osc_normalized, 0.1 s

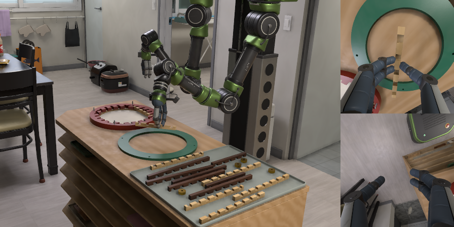R 219 -521 968, 0 0 -100, 27 96 0, 54, tips 0 -36 145, 12 35 147, -12 35 147. L 568 137 926, -3 -1 -100, 80 60 -3, 7, tips 0 12 145, 12 -12 146, -12 -12 147. Base. Camera 1504 1486 1527, -56 -76 -32, -81 58 3

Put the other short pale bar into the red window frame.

[0.000, 0.000, 0.000, 0.000, 0.000, 0.000, 0.15, 0.000, 0.000, 0.000, 0.000, 0.000, 0.000, 0.000, 0.000, 0.000, 0.045, -0.179, 0.001, -0.001, 0.005, -0.090, 1.00, 0.000, 0.000, 0.000, 0.000, 0.000, 0.000, 0.000, 0.000, 0.000, 0.000, 0.000, 0.000]
